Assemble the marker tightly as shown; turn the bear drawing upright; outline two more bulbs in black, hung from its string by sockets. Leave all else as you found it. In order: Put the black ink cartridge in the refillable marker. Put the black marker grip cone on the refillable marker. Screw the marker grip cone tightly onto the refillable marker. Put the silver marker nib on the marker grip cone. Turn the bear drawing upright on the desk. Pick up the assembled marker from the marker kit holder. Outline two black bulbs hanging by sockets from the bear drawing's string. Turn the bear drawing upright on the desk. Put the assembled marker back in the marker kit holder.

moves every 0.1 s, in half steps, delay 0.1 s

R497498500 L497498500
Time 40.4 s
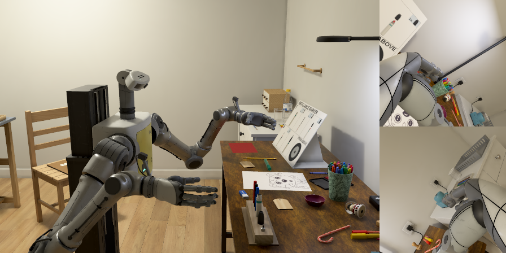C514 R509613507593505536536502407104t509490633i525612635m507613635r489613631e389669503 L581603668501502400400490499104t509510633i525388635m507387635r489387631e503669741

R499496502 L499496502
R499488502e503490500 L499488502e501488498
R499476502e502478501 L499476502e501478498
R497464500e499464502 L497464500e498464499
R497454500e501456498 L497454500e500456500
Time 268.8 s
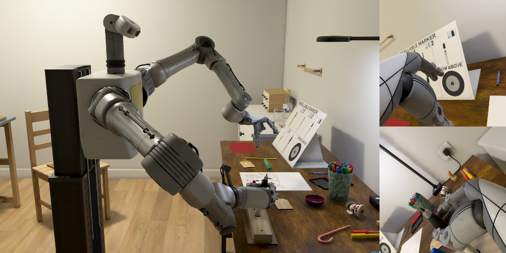C514 R559628536535515592592515463014t516535633i525564635m506565635r489562630e488572436 L589623669541591509425539448104t509510633i526387635m507387635r489456571e514522697

R503500500t493534485
R504500498t493534485
R504500498t493534485
Rt493534485i498482492
R499500502498500499500t493534485
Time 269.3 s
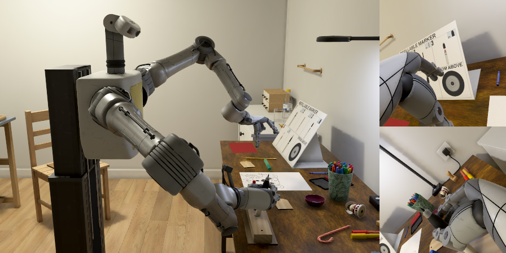C514 R560628535535515592592515463014t516535633i525564635m506565635r489562630e488572436 L589623669541591509425539448104t509510633i526387635m507387635r489456571e514522697

R496500502498500496500t493534485
R493500502498500493500t493534485i496483493r500497499
R490502503497500490500t493534485
R489504504496500489500t493534485
R486506505494500491500t493534485i497482492
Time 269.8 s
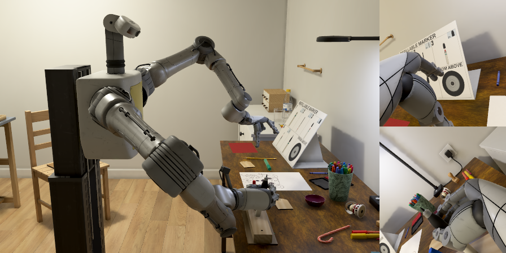C514 R559629536535515592592510463013t516534633i526564635m506564635r489562630e488573436 L589623669541591509425539448104t509510633i526387635m507387635r489456571e514522697

R488506503496500492500t493534485
R489506504499500492500t493534485
R492506504499500492500t493534485i496483493
R492506504498500493500t493534485
R490508503496500495500t493534485m501489495
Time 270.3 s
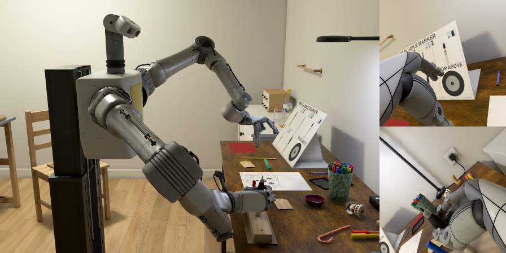C514 R557631537537516592593503463013t516534633i526563635m506564635r489562630e488577437 L589623669541591509425539448104t509510633i526387635m507387635r489456571e514522697

R490508503498500493500t493534485i497482492
R493510502t493534485
R496510502498500496500t493534485m499490496
R497508500t493534485i496483493
R497506500t493534485
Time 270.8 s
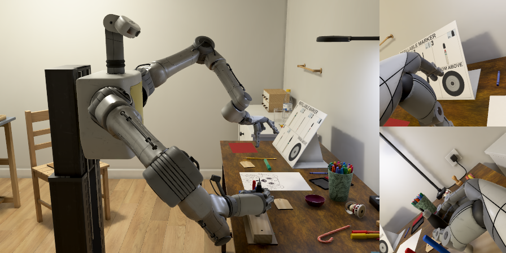C514 R556634537537516591593498463013t516534633i527563635m508565635r489562630e488580438 L589623669541591509425539448104t509510633i526387635m507387635r489456571e514522697

R497506500t493534485
R499504502t493534485i497482492e509500504
R499504502t493534485
R499504502t493534485
Rt493534485i496483493
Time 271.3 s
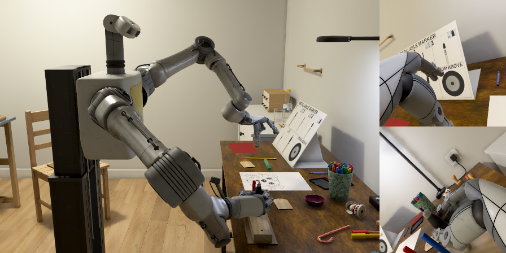C514 R556635537537516591593498463013t516534633i527563635m508565635r489562630e489580438 L589623669541591509425539448104t509510633i526387635m507387635r489456571e514522697

R498504499t493534485 L498498499
R498498499t493534485
Rt493534485
Rt493534485i496482492
R499500502t493534485
Rt493534485
Rt493534485
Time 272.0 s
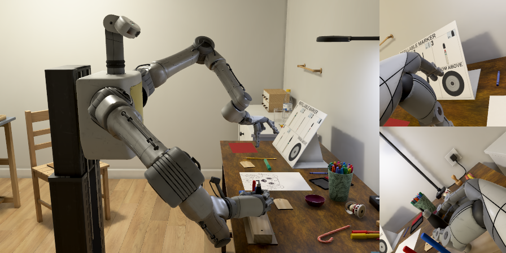C514 R555635537537516591593498463013t516534633i527563635m508565635r489562630e489580438 L589623669541591509425539448104t509510633i526387635m507387635r489456571e514522696

R498500499t496519493i497490496m499494497r500498499
Rt499502500i500499500m500499500r500499500
R497500498t500499500i500501500m500501500r500501500
R497500498
R494498491t500501500i500501500m500501500r500502500
R490496477t500500499m500501500
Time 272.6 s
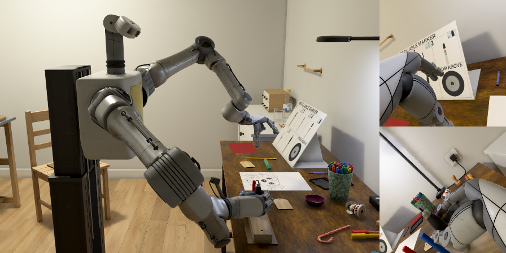C514 R555635537537516591593498463018t516532634i527565635m508566635r489563630e488580438 L589623669541591509425539448104t509510633i526387635m507387635r489456571e514522697

R484494465t500497500i500504500m500505500r500505500
R482492458t499493500i500510500m500509500r500510500 L497498500
R480488460t498490500i499513500m499511500r500512501
R484484462494500501500t498490500i499512500m499511500r500513501
R484474462486498505500t498490500i499511500m499511500r500513501
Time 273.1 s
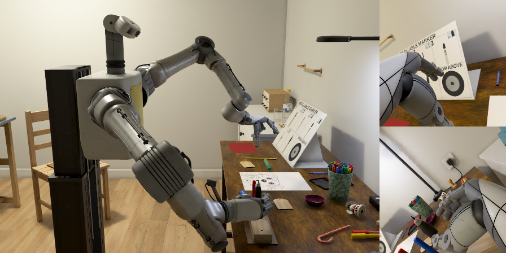C514 R552633528537516591593498462037t514523634i526577635m507577635r489575631e483575434 L589623669541591509425539448104t509510633i526387635m507387635r489456571e514522697

R482462458478498509500t498490500i499510500m500511500r500512500
R480454454474500511500t498489500i499511500m500511500r500512500
R480454457474500511500i500508500m500508500r500509500
R484456462478500509500i500505500
R486464472482498507500
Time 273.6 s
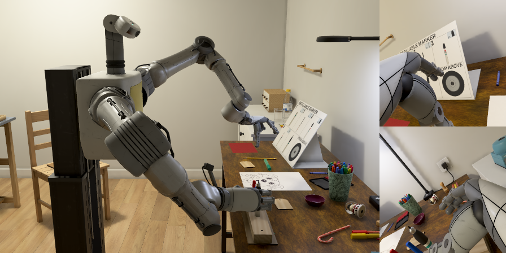C514 R547625517535537586593498463068t512509634i525592635m507593635r489593632e472558427 L589622669541591509425539448104t509510633i526387635m507387635r489456571e514522697

R489476481486498505500
R494488491493500502500
hold
hold
hold
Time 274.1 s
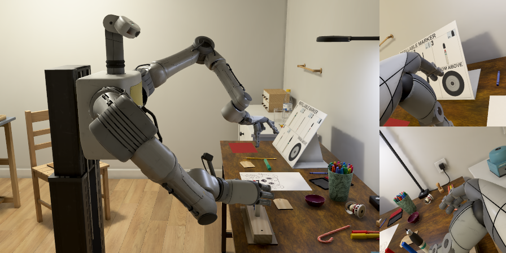C514 R546621513534544583593498463069t512508634i525594635m507594635r489594632e465550426 L589623669541591509425539448104t509510633i526387635m507387635r489456571e514522697

hold
hold
hold
hold
hold
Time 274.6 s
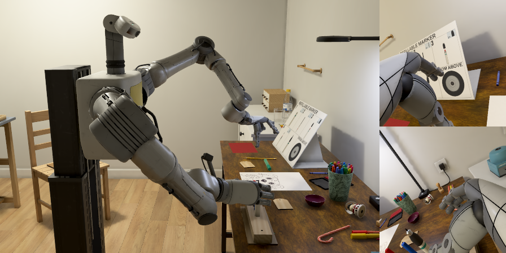C514 R546621513534544583593498463069t512508634i525594635m507594635r489594632e465550426 L589623669541591509425539448104t509510633i526387635m507387635r489456571e514522697

hold
hold
hold
hold
hold
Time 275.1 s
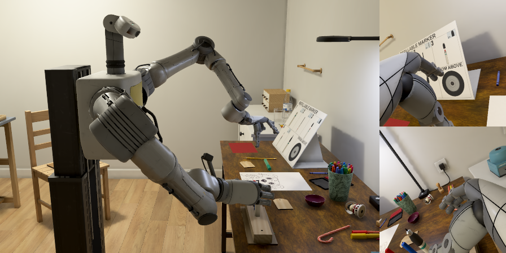C514 R546621513534544583593498463069t512508634i525594635m507594635r489594632e465550426 L589623669541591509425539448104t509510633i526387635m507387635r489456571e514522697

done
